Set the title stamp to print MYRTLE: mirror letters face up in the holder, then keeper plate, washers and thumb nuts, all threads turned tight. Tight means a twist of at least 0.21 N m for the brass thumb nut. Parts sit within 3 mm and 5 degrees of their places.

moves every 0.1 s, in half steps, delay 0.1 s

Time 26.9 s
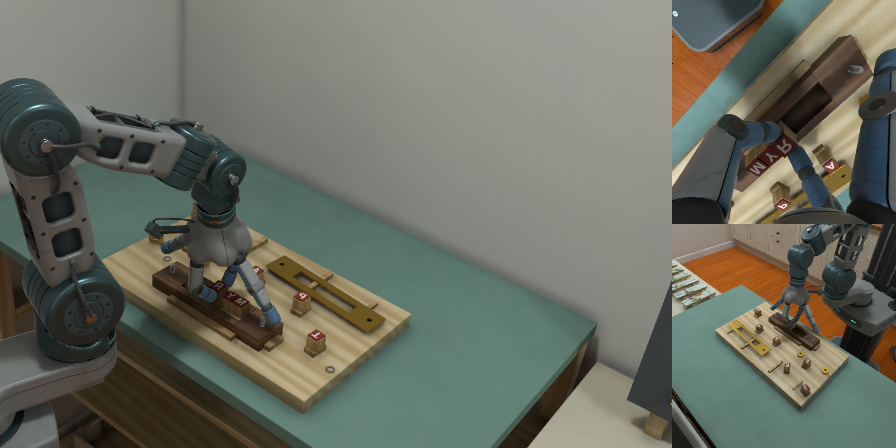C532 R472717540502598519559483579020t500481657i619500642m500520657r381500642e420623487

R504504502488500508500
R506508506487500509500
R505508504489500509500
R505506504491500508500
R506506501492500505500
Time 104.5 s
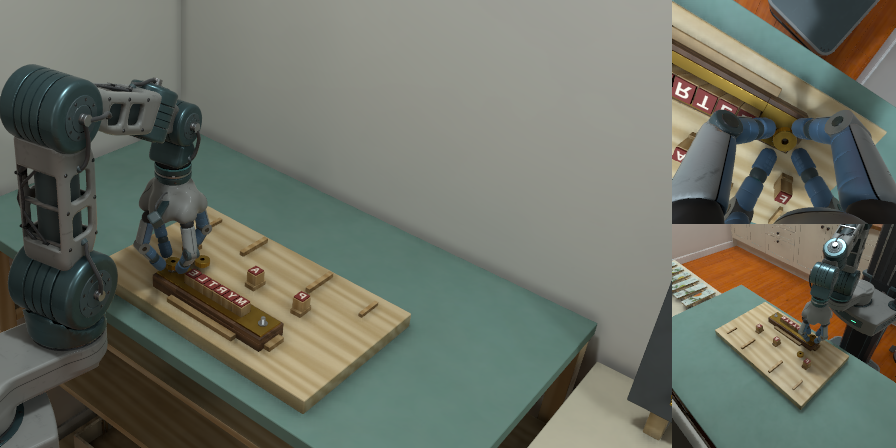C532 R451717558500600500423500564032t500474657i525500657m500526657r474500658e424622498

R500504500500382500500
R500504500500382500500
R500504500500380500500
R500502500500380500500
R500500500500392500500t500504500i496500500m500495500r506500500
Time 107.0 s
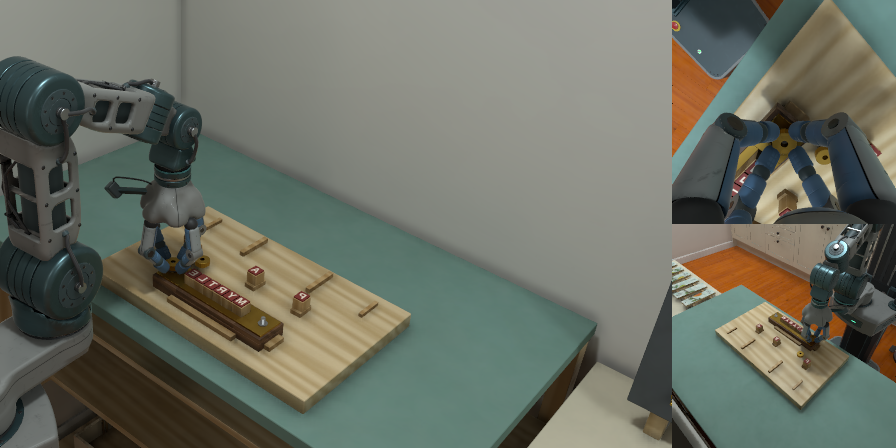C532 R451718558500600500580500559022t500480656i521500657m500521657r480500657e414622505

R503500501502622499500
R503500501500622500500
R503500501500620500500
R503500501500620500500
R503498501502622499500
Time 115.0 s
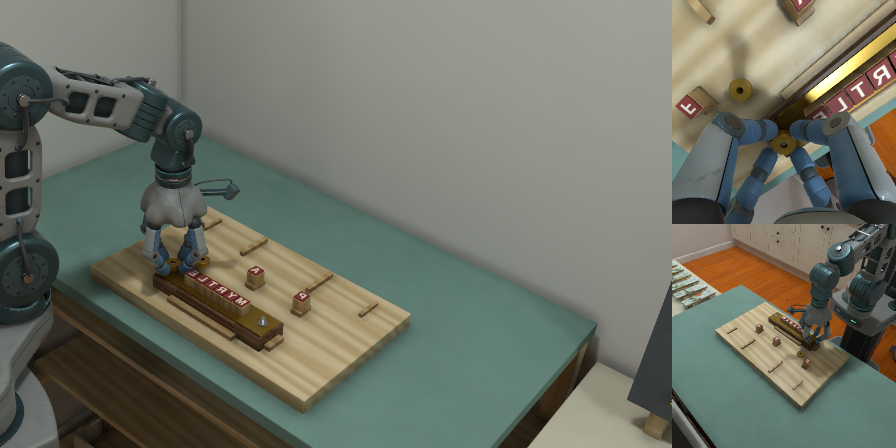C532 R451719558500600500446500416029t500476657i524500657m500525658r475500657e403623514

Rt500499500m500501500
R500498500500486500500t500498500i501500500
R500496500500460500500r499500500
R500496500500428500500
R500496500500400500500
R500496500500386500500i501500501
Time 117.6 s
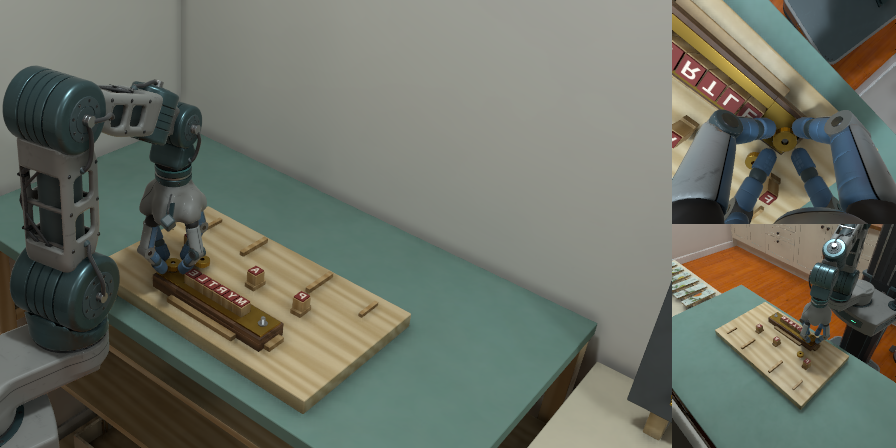C532 R451718558500600500412500547032t500474657i526500658m500525658r474500657e426623498

R500504500500380500500
R500504500500380500500
R500502500500380500500
R502500499500392500500t500504501i494500500m500494500r505500500
R502500499502412499500
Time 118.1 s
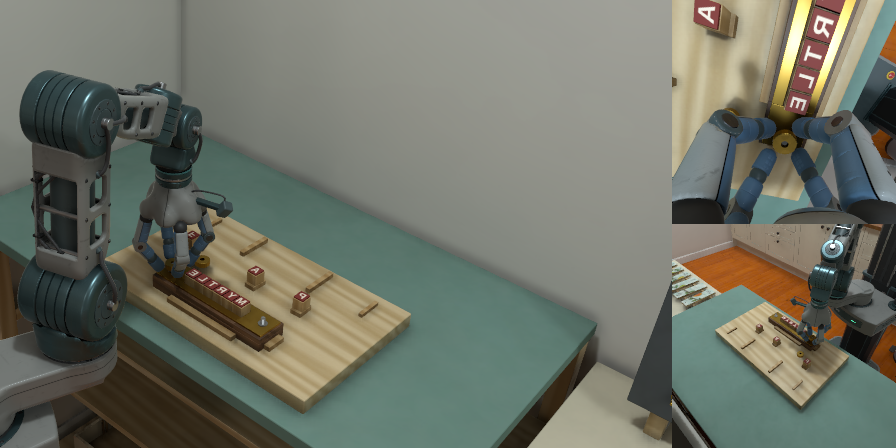C532 R451719559500600500418500443032t500474657i526500658m500525658r474500657e430623497

R500500500502456499500t500504500i494500499m500494499r505500500
R500500500500514500500t500506500i494500500m500500499r500500499
R500500500500566500500t500506500i499500500m500500499r499500500
R500500500500600500500t500503499i495500498m500492497r506500498
R499500498500616500500t500505496i489500494m500484494r513500495
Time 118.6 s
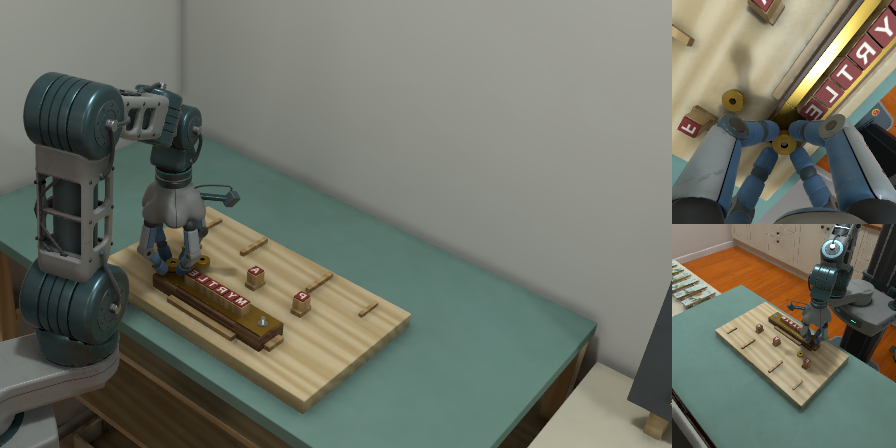C532 R451719559500600500417500445025t500480659i521500659m500524658r476500658e429623497

R500500500500620500500t500509494i483500491m500479491r517500493
R500500500500620500500
R500500500500622500500m500482492
R499498503500622500500i484501492m500482491e474498512
R499498503500620500500i484501492
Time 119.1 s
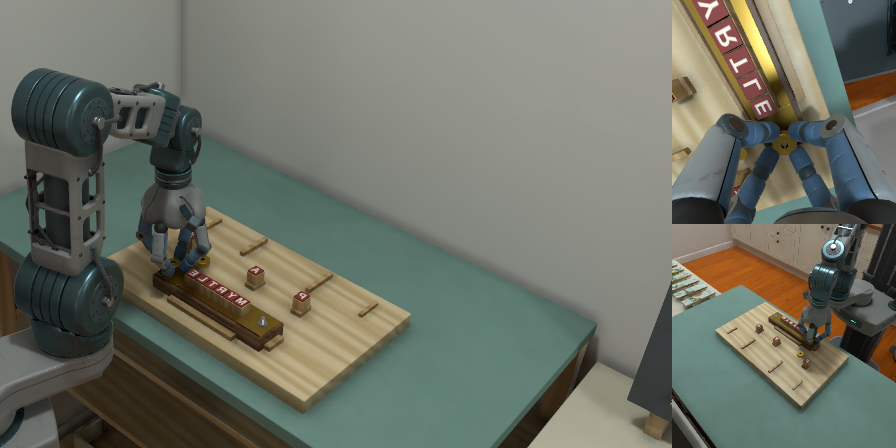C532 R451719558500600500413500549023t500481657i520500658m500522658r479500657e425623499

R501500502500620500500i484501492r515501493
R501500502500622500500
R502498503500622500500
R502498503500620500500
R502500503500620500500i484501492m501482492r515501493
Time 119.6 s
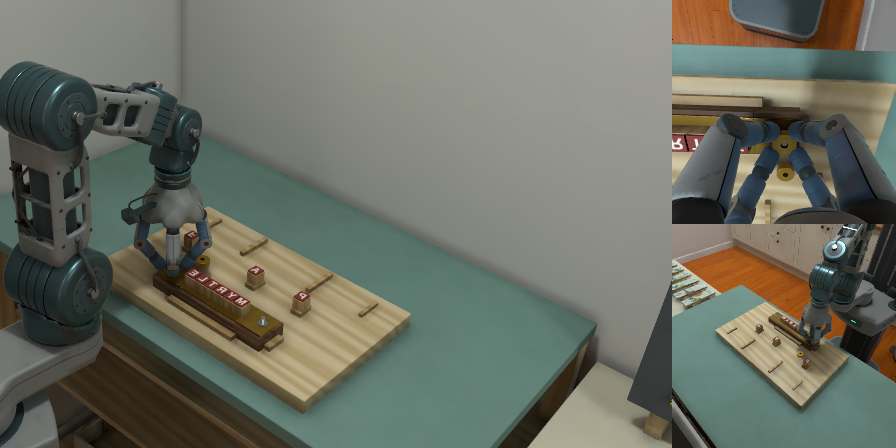C532 R451719558500600500505500600022t500480657i520500658m500522658r479500657e419622502

R503500501500622500500i484501492m501482492r515501493
R503500501500622500500i484502492m501482492r515501493
R503500501499622498500i484502492m501482492r515501493
R504500502499622498500i484502492m501482491r515501493
R504500499502620499500t500508496i484502492m501482491r515501493
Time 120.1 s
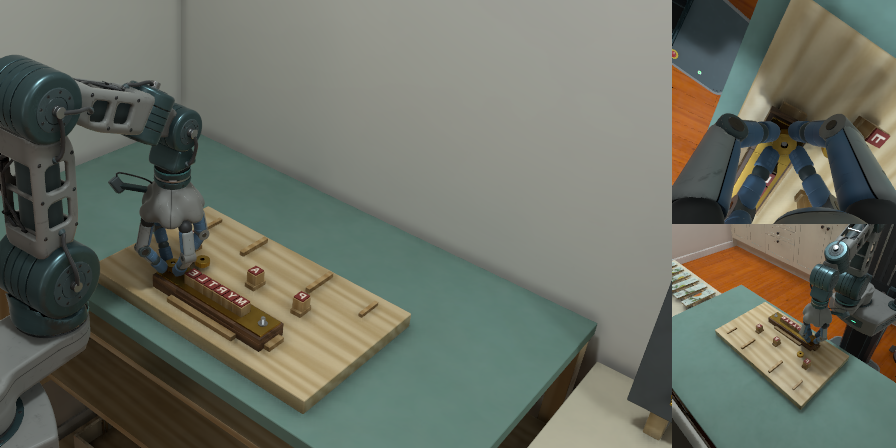C532 R450719559500600500592500540022t500480657i520500658m500522658r479500657e413622506

R504498499502620499500i484502492m501482492r515502493
R504498499500622500500i484502492m501482492r515502493
R504500499500622500500i484502492m501482492r515502493
R503500498500622500500i484502491m501482491r515502492
R503498498500622500500i484502491m502482491r515502492
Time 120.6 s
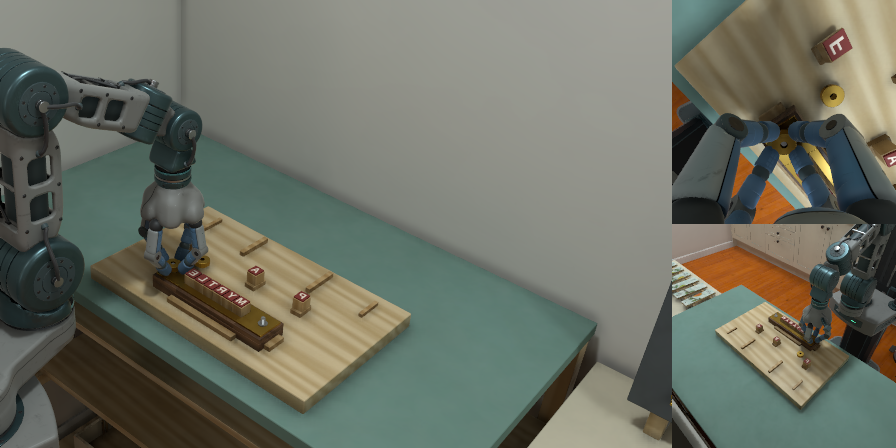C532 R451719559500600500577500436022t500480657i520500658m500521658r479500657e408623510

R502500499500622500500i484502492m502482492r515502493
R502500499500620500500i484502492m502482491r516502492
R502498499500620500500i484502492m502482491r516502492
R501498497499610498500t500504498i492501496m501491496r508501496
R499498498499588498500t500499500i501500500m500499500r501500500
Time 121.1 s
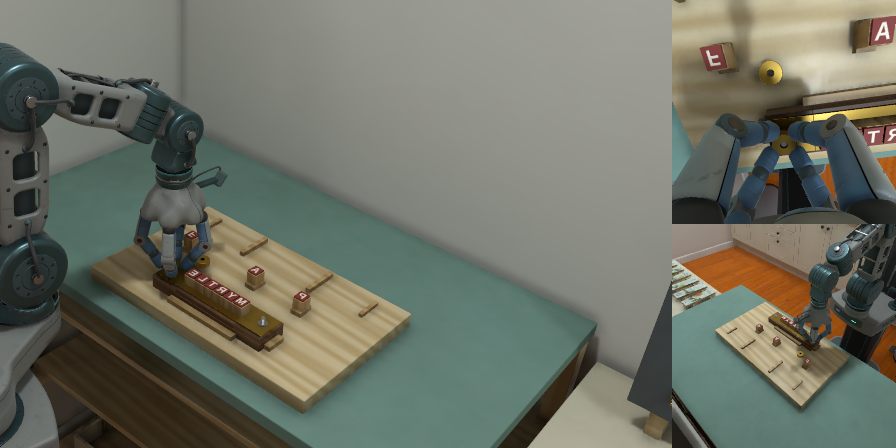C532 R451719559500600500478500402022t500480657i520500657m500522658r478500657e404623513

R500498500502558499500t500498500i502500500m500502500r498500500
R500500500502526499500t500496500i504500500m500504500r496500500
R500500500
Ri503500500m500503500
Ri502500500m500502499
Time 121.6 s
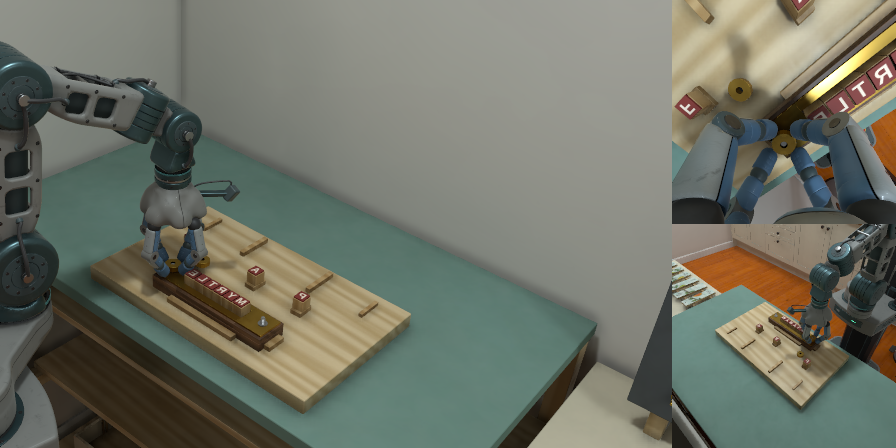C532 R451719558500600500445501416031t500476657i524500657m500526658r475500657e403623514

R500500500500496500500t500499500m500501499
R500498500500472500500m500500499
R500496500500444500500
R502496499500414500500
R502496499498392501500
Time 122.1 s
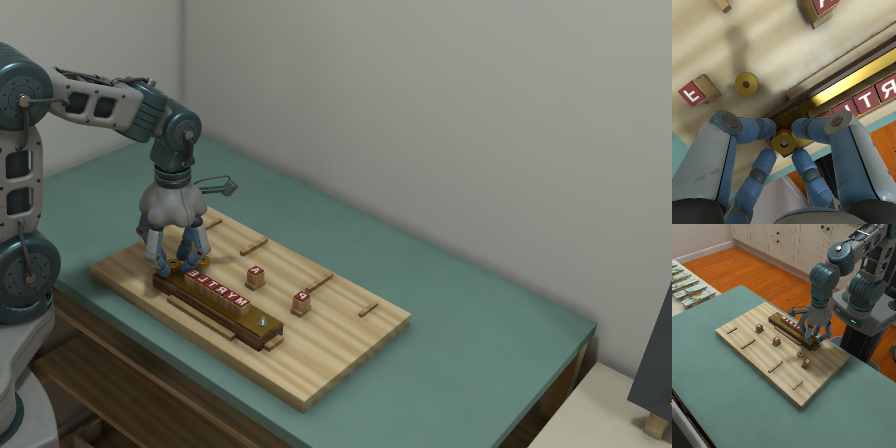C532 R451719559500600500471501404033t500475657i525500657m500526657r474500657e404623513

R500496500498380501500
R500498500500378500500
R500500500500380500500
R500500500500380500500
R500500500500378500500
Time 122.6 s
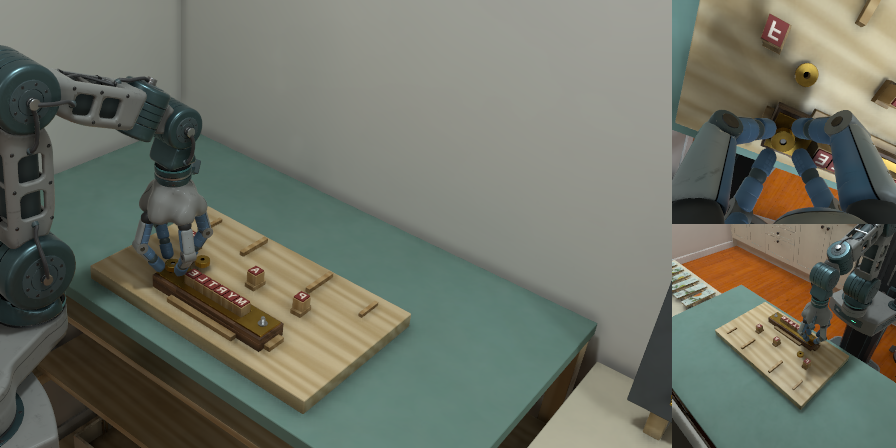C532 R451718559500600500571499430033t500475657i525500657m500526657r474500657e408622509

R500500500500378500500
R500500500500380500500
R500500500498380501500
R500500500498378501500
R500500500500378500500
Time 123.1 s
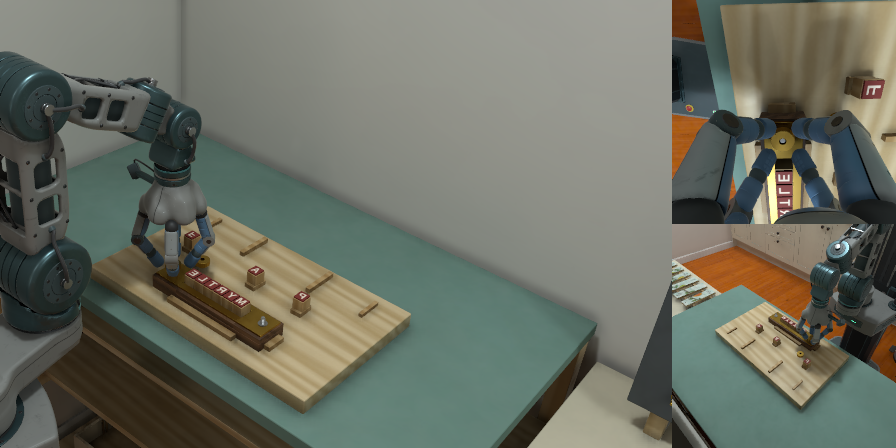C532 R451718559501600500594499533033t500475657i525500657m500526657r474500657e413622505

R500500500500380500500
R500500500498380501500
R500502500498378501500
R502504499500378500500
R502504499500380500500
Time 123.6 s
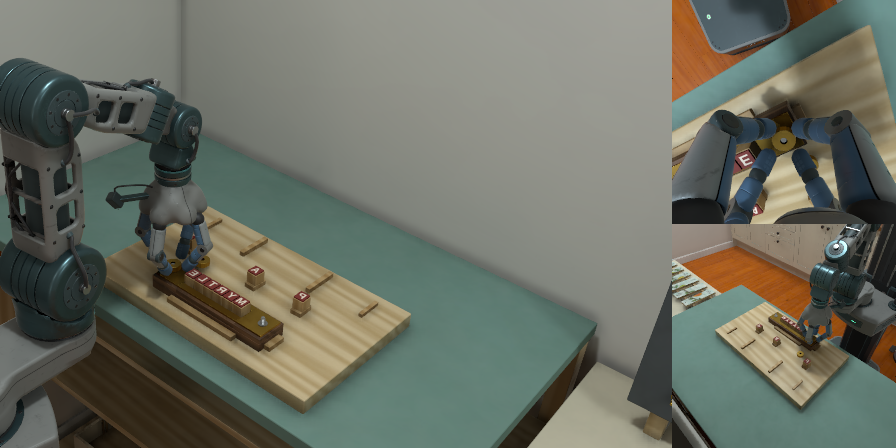C532 R451718559501600500512500599033t500475657i525500657m500526657r474500657e419622501

R500504500500380500500
R500502500500380500500
R500500500500382500500t500504500i495500500m500495500r505500500
R500500500500400500500
R500500500500430500500t500504500i495500500m500495500r505500500
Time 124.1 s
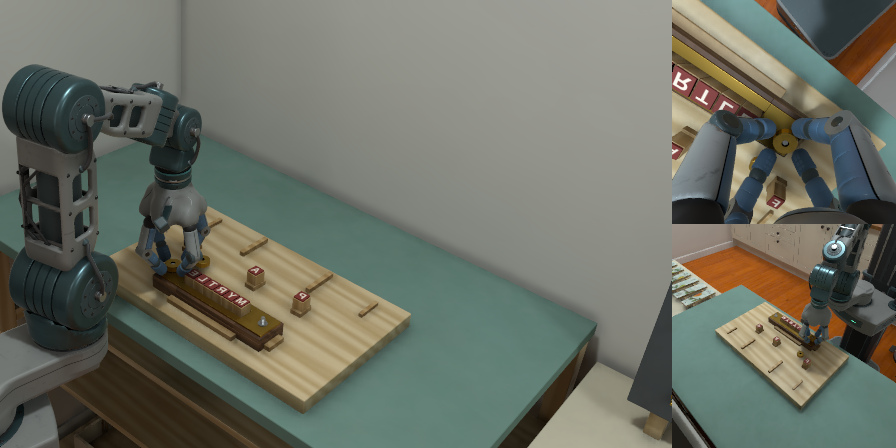C532 R451719559500600500418500557029t500476657i524500658m500524657r476500657e425623499

R500500500500486500500t500504501i500500499m500498500r505500500
R500500500500540500500t500499500i498500499r501500500
R500500500500582500500t500508496i484500493m500485493r514500494
R500500500500604500500t500517490i470500484m500472484r526500485
R500500500500614500500t500523486i463500476m500464476r534500476
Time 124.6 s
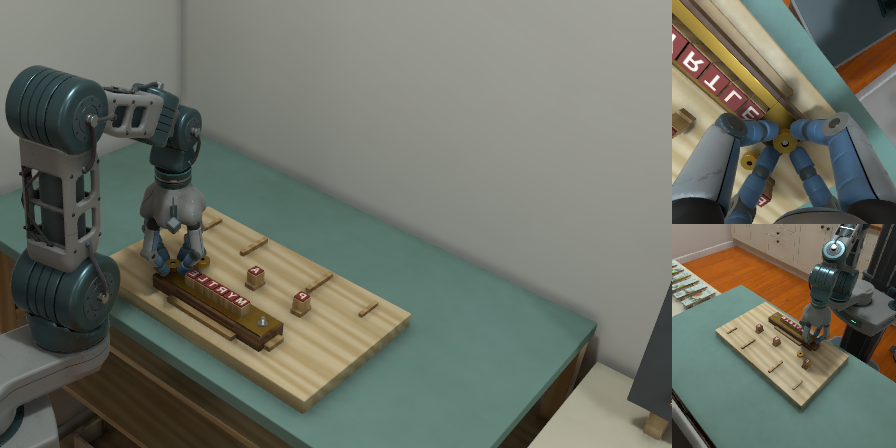C532 R451719558500600500431500573022t500480657i521500657m500521657r480500657e423623500

R501500502500618500500i465500477m500466477
R500498500500618500500t500521488r533500477
R500498500500616500500
R501498502500616500500
R501498502500616500500
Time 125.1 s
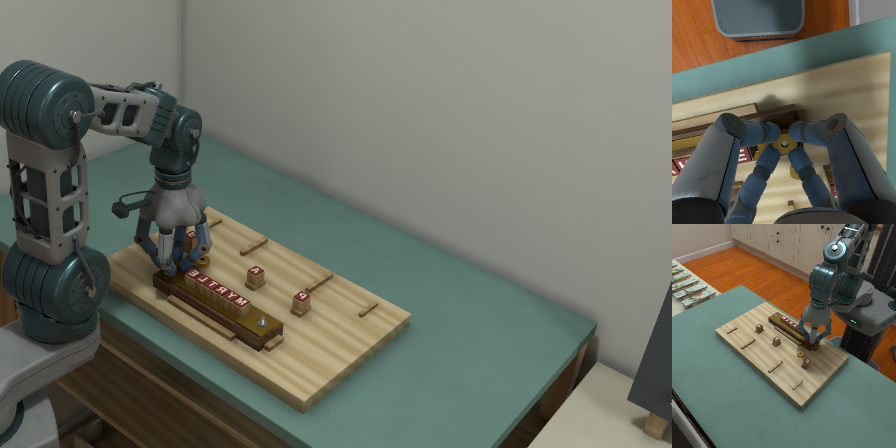C532 R451719558500600500530500595020t500481656i520500657m500520657r481500657e418622503

R501498502500616500500
R501498502500616500500
R501498502502616499500
R501500502501616497500
R503500501500616500500
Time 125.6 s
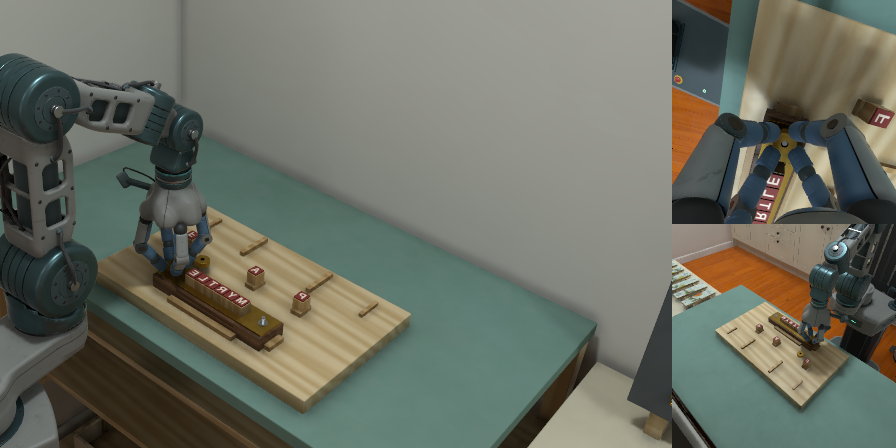C532 R451719558500600500598500520020t500481656i520500657m500520657r481500657e412622506

R503498501500618500500
R503498501500618500500
R503498501500614500500
R503498501500596500500
R503498501501572497500
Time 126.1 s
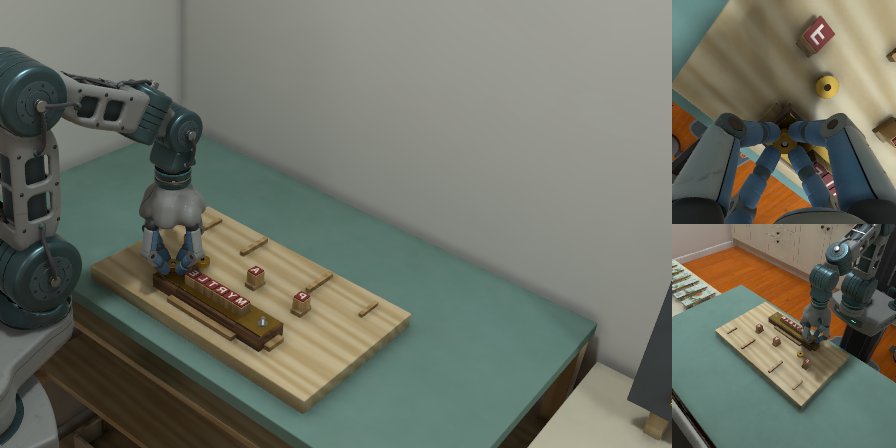C532 R450719558499600500567500425020t500481656i520500657m500520657r481500657e408623510

R503498501501540497500
hold
R504498499500504500500
hold
hold
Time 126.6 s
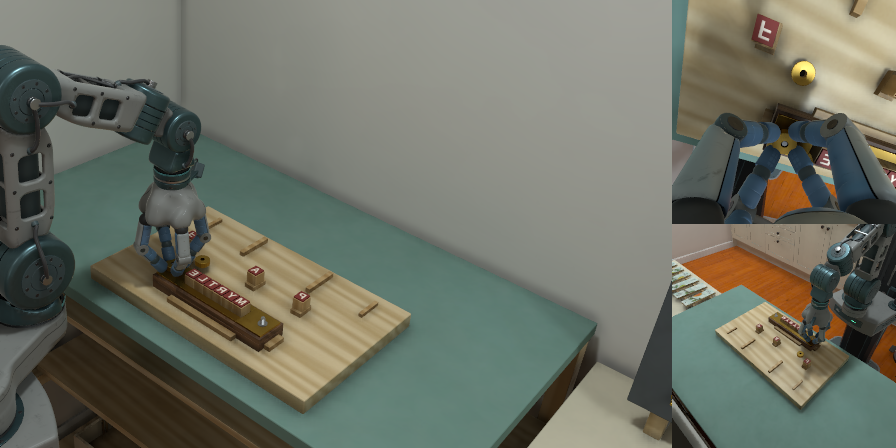C532 R450719559500600500546500411020t500481656i520500657m500520657r481500657e407623511

R504498499500528500500
R504498499500556500500
R503498501500568500500
R504498499500564500500
R503498498500542500500
